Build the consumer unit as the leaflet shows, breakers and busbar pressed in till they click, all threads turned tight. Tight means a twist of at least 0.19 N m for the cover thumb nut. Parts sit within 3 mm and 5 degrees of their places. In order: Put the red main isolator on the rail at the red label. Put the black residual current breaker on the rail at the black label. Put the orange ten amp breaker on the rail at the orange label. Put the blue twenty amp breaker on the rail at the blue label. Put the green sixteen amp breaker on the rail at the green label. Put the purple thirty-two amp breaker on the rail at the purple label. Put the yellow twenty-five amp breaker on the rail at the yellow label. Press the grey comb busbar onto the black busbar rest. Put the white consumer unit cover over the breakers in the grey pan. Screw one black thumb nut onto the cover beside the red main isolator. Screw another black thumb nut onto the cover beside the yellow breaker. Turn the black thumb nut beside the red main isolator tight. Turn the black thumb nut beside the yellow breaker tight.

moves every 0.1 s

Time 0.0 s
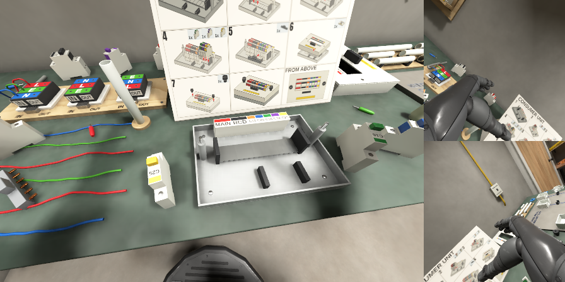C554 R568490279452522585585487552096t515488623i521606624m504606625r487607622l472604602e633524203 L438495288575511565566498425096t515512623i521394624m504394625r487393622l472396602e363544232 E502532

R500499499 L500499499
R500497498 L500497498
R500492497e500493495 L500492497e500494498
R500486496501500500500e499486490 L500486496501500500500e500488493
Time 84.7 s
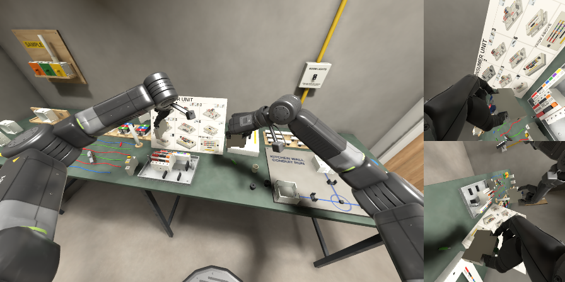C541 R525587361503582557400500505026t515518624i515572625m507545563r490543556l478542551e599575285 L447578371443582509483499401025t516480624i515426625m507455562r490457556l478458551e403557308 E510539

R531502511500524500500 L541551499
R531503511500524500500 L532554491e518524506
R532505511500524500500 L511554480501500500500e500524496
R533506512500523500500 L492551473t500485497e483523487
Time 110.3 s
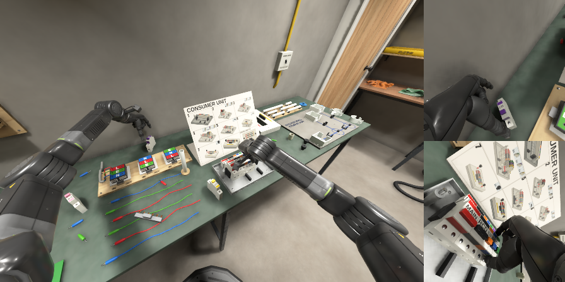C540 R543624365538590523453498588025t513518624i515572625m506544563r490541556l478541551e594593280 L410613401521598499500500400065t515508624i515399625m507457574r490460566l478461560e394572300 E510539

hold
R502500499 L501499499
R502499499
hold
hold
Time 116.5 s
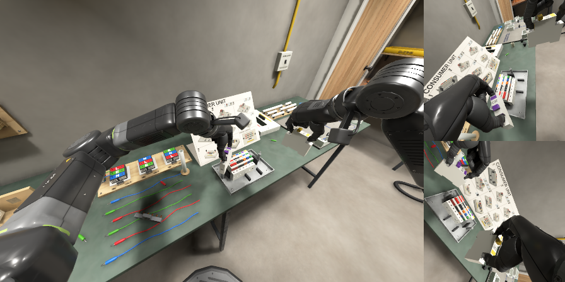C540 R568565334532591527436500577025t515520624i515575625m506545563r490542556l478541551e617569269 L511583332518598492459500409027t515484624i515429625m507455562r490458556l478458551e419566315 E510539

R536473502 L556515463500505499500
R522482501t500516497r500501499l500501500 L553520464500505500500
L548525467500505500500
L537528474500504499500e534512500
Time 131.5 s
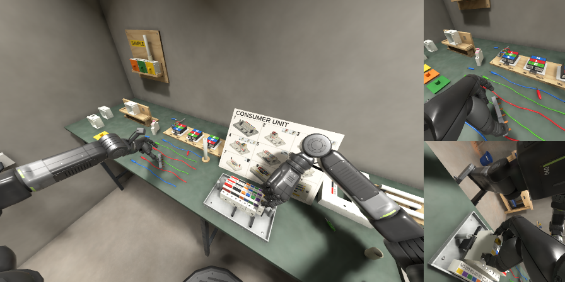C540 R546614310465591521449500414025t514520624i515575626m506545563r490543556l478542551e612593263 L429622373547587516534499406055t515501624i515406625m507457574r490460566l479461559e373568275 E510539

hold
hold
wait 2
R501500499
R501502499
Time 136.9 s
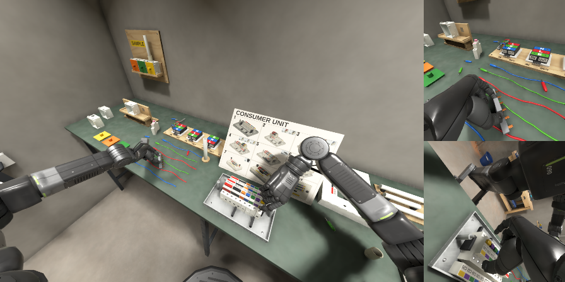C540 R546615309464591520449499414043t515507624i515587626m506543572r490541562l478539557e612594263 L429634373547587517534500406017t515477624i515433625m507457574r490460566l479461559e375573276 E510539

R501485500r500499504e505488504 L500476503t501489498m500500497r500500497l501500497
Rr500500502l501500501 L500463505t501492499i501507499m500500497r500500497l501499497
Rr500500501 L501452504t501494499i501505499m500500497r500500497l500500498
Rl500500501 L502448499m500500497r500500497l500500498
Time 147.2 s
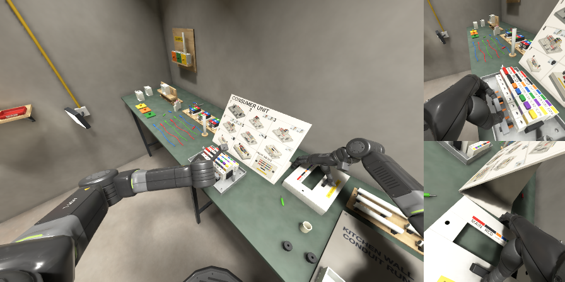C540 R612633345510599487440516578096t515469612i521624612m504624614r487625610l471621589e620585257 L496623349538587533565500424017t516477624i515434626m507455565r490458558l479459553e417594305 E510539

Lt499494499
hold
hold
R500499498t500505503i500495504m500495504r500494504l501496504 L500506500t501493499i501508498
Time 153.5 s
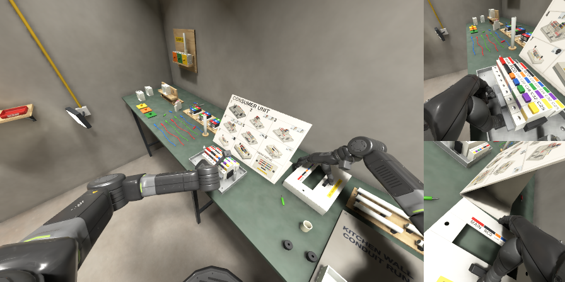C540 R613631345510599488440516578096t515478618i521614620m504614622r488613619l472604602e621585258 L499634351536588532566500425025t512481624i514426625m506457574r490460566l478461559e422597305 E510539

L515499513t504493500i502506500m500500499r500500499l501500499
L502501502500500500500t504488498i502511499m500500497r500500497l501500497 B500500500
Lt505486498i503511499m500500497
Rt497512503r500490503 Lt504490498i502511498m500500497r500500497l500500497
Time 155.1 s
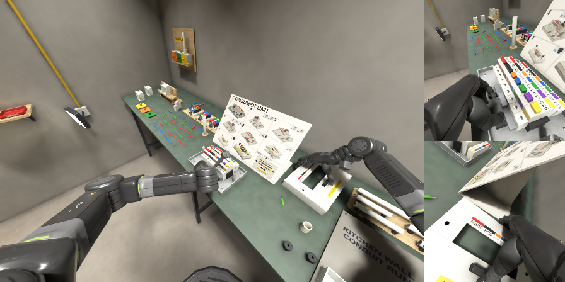C540 R612631345510599488440516578096t516478618i521614620m504614622r487613619l472604602e620585257 L497634350536588532566500425022t515479624i515427625m507457572r490461563l479461559e419598303 E510539

Lr500500502l500500501
hold
L497497498t500504500i500496500r500499501
L494494494502502498500r500499501
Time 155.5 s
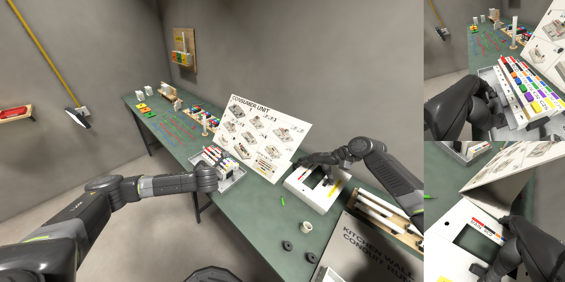C540 R612631345510599487440516578096t515478618i521614620m504614622r487613619l472604602e620584257 L497634349536588532566500425026t515482624i515425626m507457575r490460565l479461560e419598303 E510539

R499490499 L493486493
R499475499 L495474495
R500459496 L491462500
R501449489500501500500 L476456505e480477505
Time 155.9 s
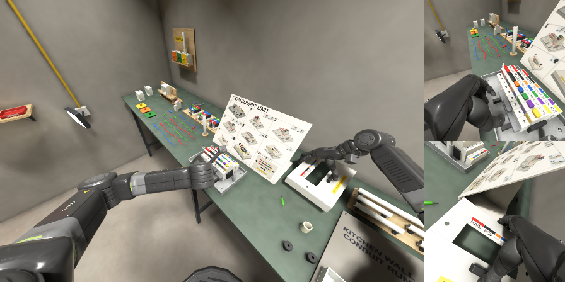C540 R612621344510599488440516578096t515478618i521614620m504614622r487613619l472604602e621582257 L494623348538587532565500424029t515483624i515423626m507457575r490460566l479461560e416595303 E510539

R502446478500503500500 L459457508e465472499
R500447468500506499500 L447462510e455471490
R497452460499508499500 L440470511499499501500e451474482
R493458455499510500500 L437476512e450474475
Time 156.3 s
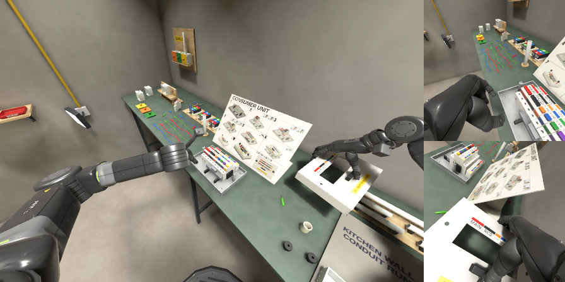C540 R613602332509599487447516583096t515478618i521614620m504614622r487613619l472604602e628575248 L473610353537587532566500425029t515483624i515423626m507457575r490460566l479461560e400585300 E510539

R485464456499511501500t495511503i500490504m501488503r501489504 L437484513e452475470
R474467460500513500500 L437493514e455476465
R461470471500514500500 L445504512499499501500
R451473485499515500500r501487504 L461513508
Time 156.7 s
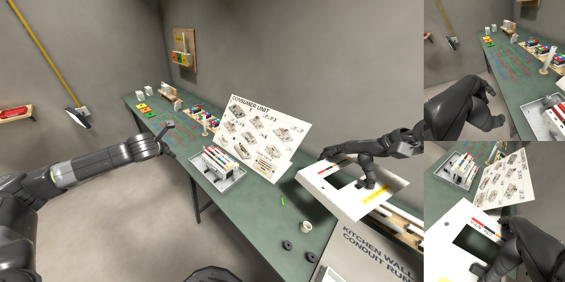C540 R602590318507599486462515591096t515478618i521614620m504614622r488613619l472604602e633569237 L451608358536588532566500425029t515483624i515423626m507457575r490460566l479461560e382576288 E510539

R446478500499516501500t496510503 L480516503
R445482512499518501500 L492511502
R446486520500520500500t496509503i499492503m501489502
R448487524500520500500
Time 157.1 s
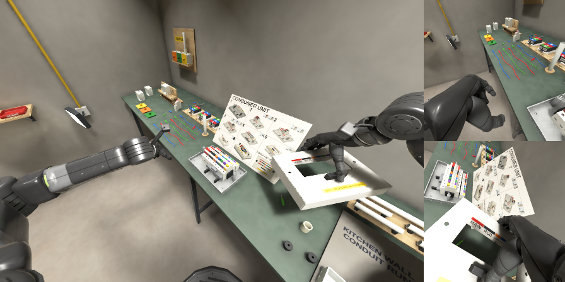C540 R583584321503599485483516597096t515477618i521614620m504613622r488612620l472604602e628570251 L448612359536588532566500425029t515483624i515423626m507457575r490460566l479461560e380575284 E510539

R449489526500520500500t496509502i500493503m501490502r501489503e472493555
R451490527500521501500t497508502e473480549
R453492528500521500500i500494503m500491502r500490503e472473545
R454493529500521500500t496509503i499492503m500490502e468470543
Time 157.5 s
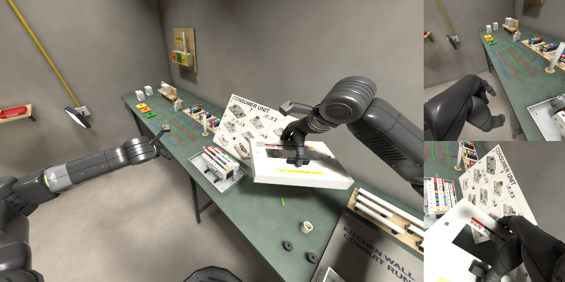C540 R561581333498599484514516598096t516477617i521615620m504613623r487612620l472604602e617564271 L448612358536588532567500425029t515483624i515423626m507457575r490460566l479461560e380575284 E510539

R454495531500521500500t496510503r501489503e465466540
R454496532500521501500t496509503i500492503e461463537
R455497533500520500500i500493502r501490503e454472536
R454499533501519500500e448477534
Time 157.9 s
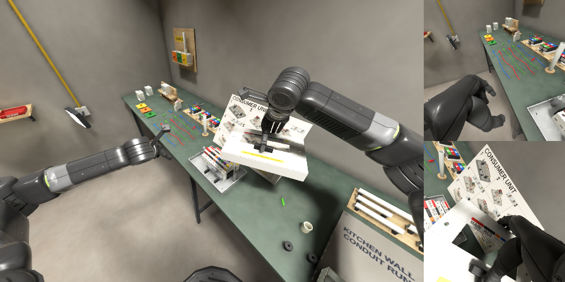C540 R545580345494599484537517591096t515477617i521614620m504613623r487612620l472604602e602552287 L448612358536588532567500425029t515483624i515423626m507457575r490460566l479461560e380575284 E510539

R454502534501518500500e445480530
R454505534501517500500t495511503i500492503m501490502e443481525
R455508533501516501500t495512504m501489502r501489503e439484522
R455512532501515501500t495513504e436494518
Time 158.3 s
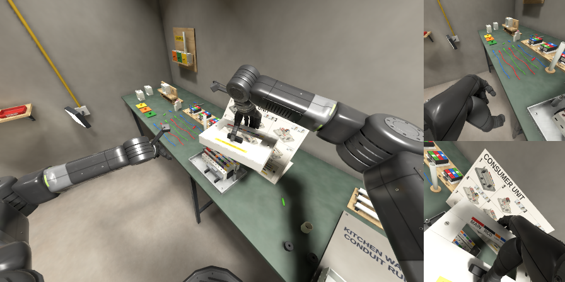C540 R525583360491599487560516579096t515477617i521613620m504613623r487612620l472604602e579544297 L448612358536588532567500425029t515483624i515423626m507457575r490460566l479461560e380575284 E510539

R457520530501513501500e434505515
R460531524500511500500e438518509
R468539515500510500500 L501498499
R478547502500509501500t495512503
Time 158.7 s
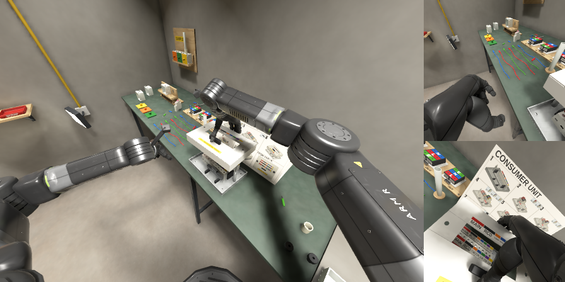C540 R511593369490599488570516570096t515477618i521614620m504613623r487612620l472604602e556549301 L449612358536588532567500425029t515483624i515423626m507457575r490460566l479461560e381575284 E510539

R489548494501508501500
R497543493
R500535496
R501529497501500499500
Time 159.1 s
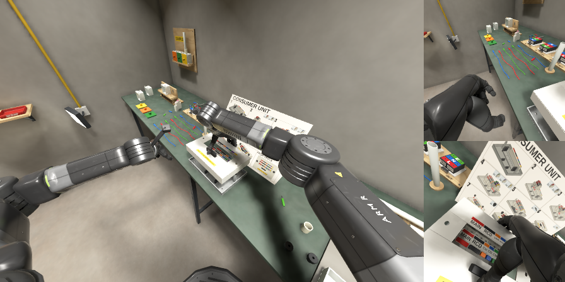C540 R508611368488599490575515564096t515478618i521614620m504614623r487612620l472604602e553559301 L449612358536588532566500425029t515483624i515423626m507457575r490460566l479461560e381576284 E510539

R499523498502500496500
R498515498503500494500
R498507498504500495500
Rt494512504i500491504m501488502
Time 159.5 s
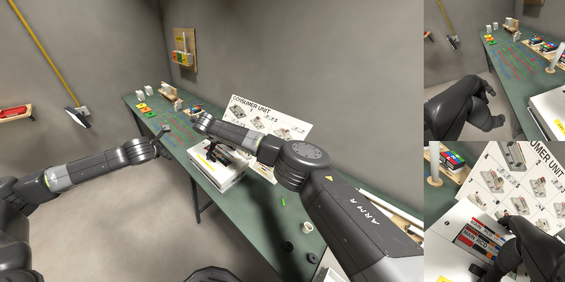C540 R508619368495600494576507565096t515478618i521614620m504614622r487612620l472604602e551563301 L449612358536588532567500425029t515483624i515423626m507457575r490460566l479461560e381575284 E510539

R500499498501500499500e497497500
Re496495501
Rt495511503i500493503m501490502r501490503
Rt496509502i500495502m501491502
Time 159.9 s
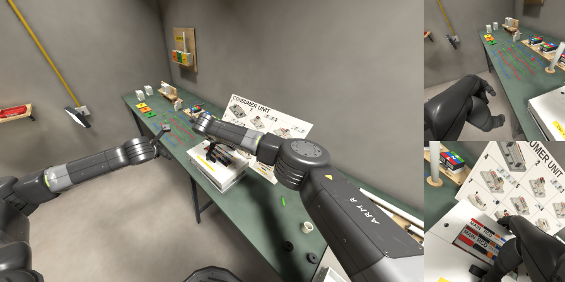C540 R507618368496600495576507565096t514477617i521614620m504613623r488612620l472604602e550562301 L449612358536588531566500425029t515483624i515423626m507457575r490460566l479461560e381575284 E510539

Rt497507501m501492501r501491503
Rt497505501m500492501
R502498498t497507502m500491501 L502498498
R503498498t496512504i499490504m500489502r500488503 L503498498
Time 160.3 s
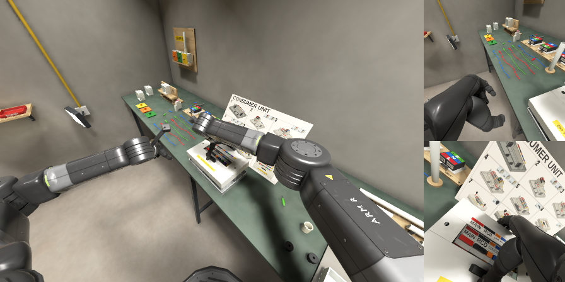C540 R508618367496600495576507565096t515478617i521615620m504614622r488613619l472604602e550562301 L449612358536588532567500425029t515483624i515423626m507457575r490460566l479461560e381575284 E510539

Rm501489502
Rt497513504r501489503
Rt496513504i500491503r501491503
Rt496511503i500492503m501490502
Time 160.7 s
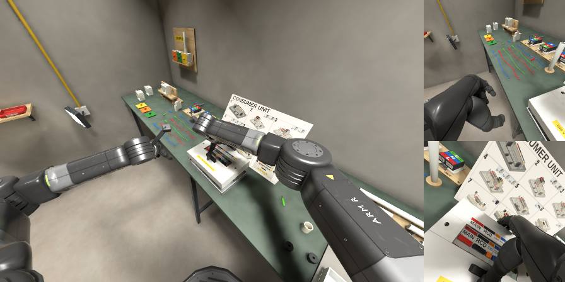C540 R508618367496600495576507565096t515478618i521614620m504613622r487613619l472604602e551562301 L449612358536588532567500425029t515483624i515423626m507457575r490460566l479461560e381576284 E510539

Rt496509503i500493503
R501500499502500501500r501490503
R501502498504499501500t495509502m501490502
R501504498504499501500t495508502i500493502m501491501
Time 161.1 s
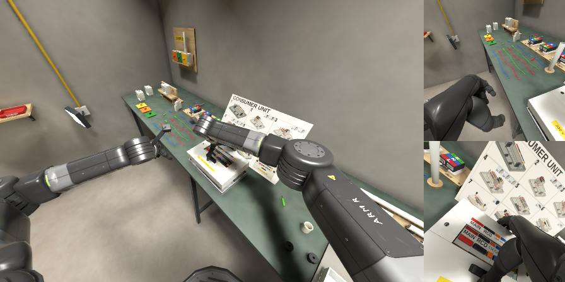C540 R508619367495600498575505566096t515477618i521615620m504614622r487613619l472604602e552562301 L449612358536588532566500425029t515483624i515423626m507457575r490460566l479461560e381576284 E510539

R501504498t495506501i500494502
R501504499t496507502
R501503499t496512503i500492503m501490502
R502502499t496513504i500491503m501489502r501489503
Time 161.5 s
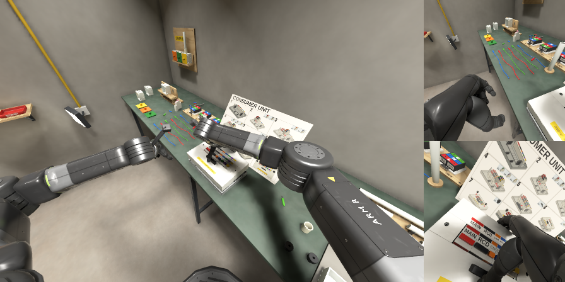C540 R508621367495600499575505566096t515478617i521614620m504614622r488613619l472604602e553564301 L449612358536588532566500425029t515483624i515423626m507457575r490460566l479461560e381576284 E510539

R503500499
R504499499
R505499499500500501500
R504500499499500502500
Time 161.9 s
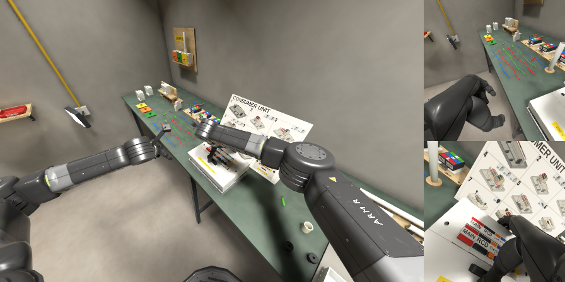C540 R509622368495600499575505566096t515478618i521614620m505614622r488613619l472604602e554564301 L449612358536588532567500425029t515483624i515423626m507457575r490460566l479461560e381576284 E510539

R503500499499500504500
R503501499498500504500
R502502499498500504500
R502503499498500503500
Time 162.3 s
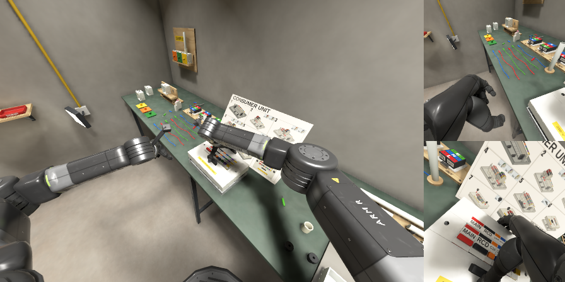C540 R509623368489599496575510566096t515478618i521614620m505614622r488613619l472604602e556565301 L449612358536588532567500425029t515483624i515423626m507457575r490460566l479461560e381576284 E510539

R501504499498500503500
R500505499
R500504499
R500504499
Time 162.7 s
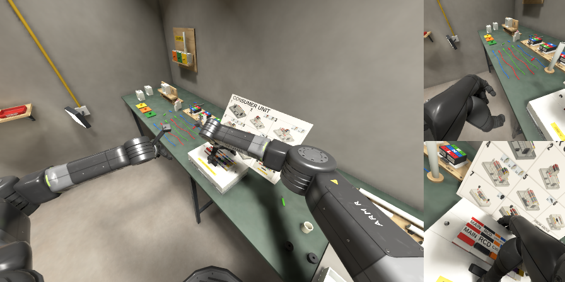C540 R509626368487599495574513566096t515478618i521614620m505614622r488613619l472604602e556567300 L449612358536588532566500425029t515483624i515423626m507457575r490460566l479461560e381576284 E510539

R500503499
R500503498
R500503498
R500504498
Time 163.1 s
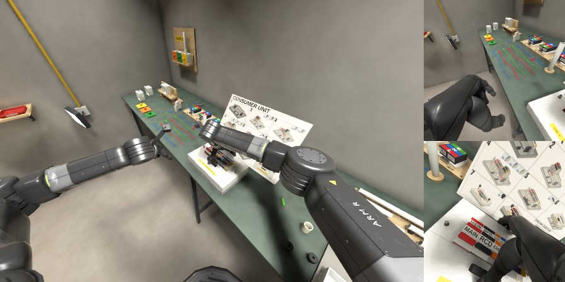C540 R509627368487599495574513565096t515478618i521614620m505614622r488613619l472604602e555567300 L449612358536588532566500425029t515483624i515423626m507457575r490460566l479461560e381576284 E510539

R501498499
hold
hold
hold
hold
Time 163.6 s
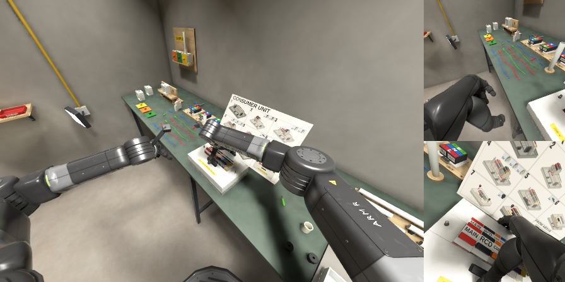C540 R509626368487599495574513565096t515478618i521614620m505614622r488613619l472604602e555567300 L449612358536588531566500425029t515483624i515423626m507457575r490460566l479461560e381576284 E510539

hold
Rm500488502
Lt500502500i500498500m500500501
Lt500508501i502490501m499498513
Lt500518501i505483501m498483537
Lt500524499i506477499m499459546
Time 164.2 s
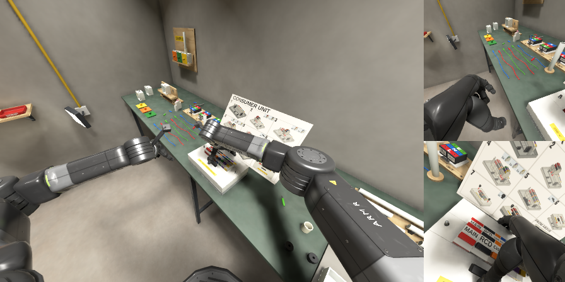C540 R509626368487599495574513565096t515478618i521614620m504614622r488613619l472604602e555567300 L449612358536588532566500425044t515492625i517412627m505454593r490460566l479461560e381576284 E510539

Lt500520498i506484498m501448533
Li504490498m502458512
Lm501475501
hold
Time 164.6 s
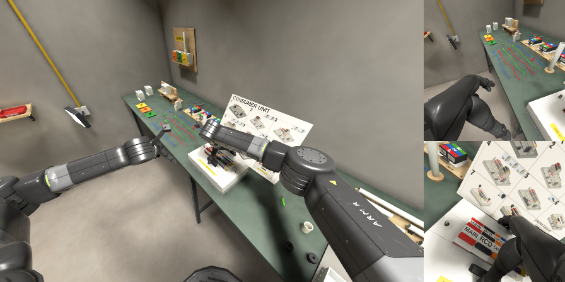C540 R509626368487599495574513565096t515478618i521614620m504614622r488613619l472604602e555567300 L449612358536588532566500425096t515511623i523396625m506401626r490460566l479461560e381576284 E510539

hold
Rt495512503
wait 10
Rt494511503m501487503
hold
hold
hold
hold
hold
hold
hold
hold
hold
R500499498t495511503i499493503m501488502r501490503 Lt500495501i500504501m500501500
Rt496505502i500497501m500495501r500496502 Lt500489501i500510501m500507500
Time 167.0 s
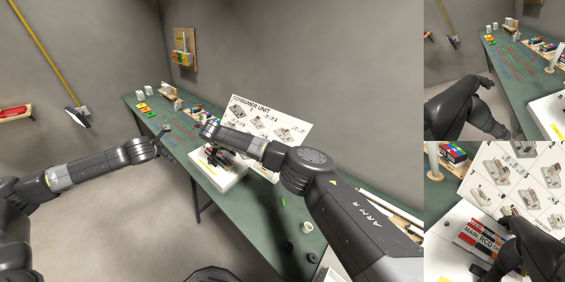C540 R509626368487599495575513565096t515478618i521614620m504614622r488613619l472604602e555567300 L449612358536588532566500425096t515511623i524395625m506394625r490460566l479461560e381576284 E510539

Rt500499500i501500500m500501500r500501500 Lt500486501i500514501m500512500
Rt500499499i500501499m500501499r500501499l500501499 Lt500494500i500510500m500512500
R501499499t500499499i500501499m500501499r500501499l500502499 Lt500495500i500504500m500505500
Rt498499498i500502498m500501498r500502498l500504497 Li500499500
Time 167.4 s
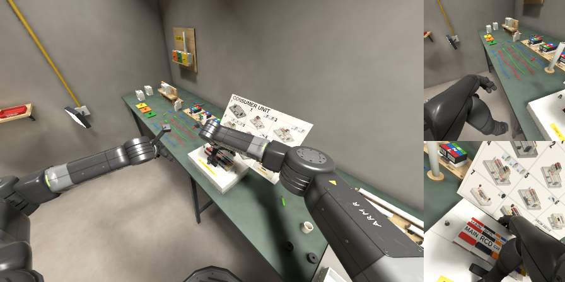C540 R508627368487599495574513565096t516476617i521616618m504616621r487615618l472603603e555567300 L449612358536588532566500425076t515499624i523409625m506407625r490460566l479461560e381576284 E510539

Rt498497497i500504497m500503497r500503497l499506496 Lt500492500i500502500m500502500r500500499l500500499
Rt497492494i500509494m500510492r500510492l500511492 Lt500499500i500501500m500503500r500500501l501500500
Rt500493494i500506495m500508493r500508493l499514488 Lt500501500r500500501
Rt501497498r500506495
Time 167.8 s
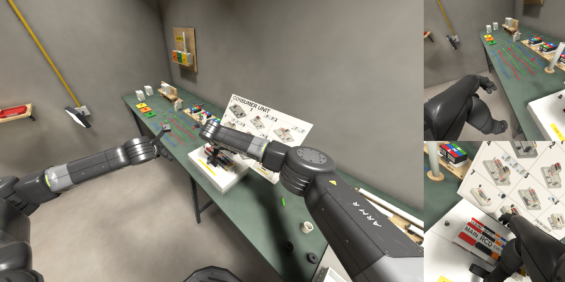C540 R509627368487599495574513565096t514467610i521623612m504624614r487624611l472615594e555567300 L449612358536588532567500425071t515496624i523410625m506409625r490460566l479461560e381576284 E510539

Rt502501501l499507494
hold
hold
R501498499
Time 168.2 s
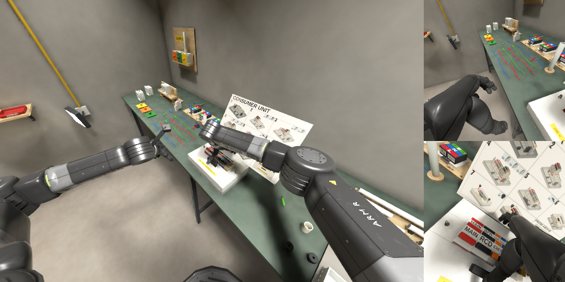C540 R509627368487599495574513566096t515469612i521624612m504625613r487625610l471620589e555567300 L449612358536588532566500425072t515496624i523410626m506409625r490460566l479461560e381576284 E510539

R501497499 L501498499
R501487499
R501473498
R504456496504500500500
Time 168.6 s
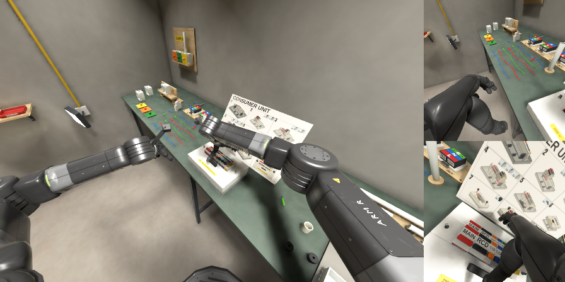C540 R509620368487599495574513566096t515469612i521624612m504625613r487625610l471620589e556565300 L449611358536588532567500425072t515496624i523410626m506409625r490460566l479461560e381576284 E510539

R508444493508501501500
R515438490511501501500e531471500
R520437486511501501500e535468497
R523438485503500500500 L512498496501502502500
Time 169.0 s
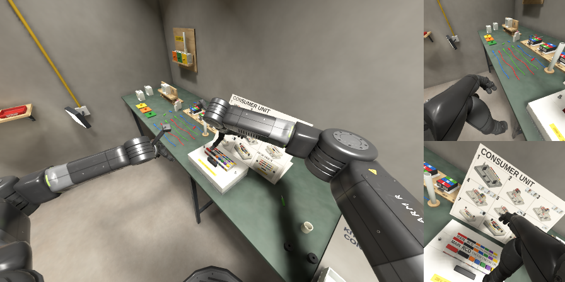C540 R513600365487599508575505566096t515469612i521624612m504625613r487625610l471620589e567555300 L449611358536588532566500425072t515496624i523410626m506409625r490460566l479461560e381576284 E510539

R523441487493499500500e517465495 L528499492502505505500
R520450490488499499500e506463496 L547498485503508508500
R516462493489499499500 L559498478504511511500
R510478494e500477497 L565498470506515512500e542518532
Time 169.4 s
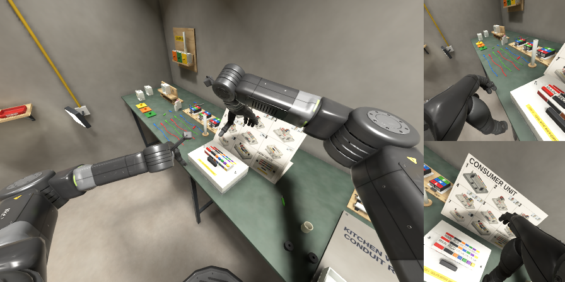C540 R521579360488599496575512566096t515469612i521624612m504625613r487625609l471620589e572542299 L467611352529590532556511418072t515496624i523410626m506409625r490460566l479461560e390581293 E510539

R505489497497500500500e500486498 L565497467507517511500e543514529
L564498466506520510500e543511526
L563498466504522509500e544509524
L561499468499522509500e545504523
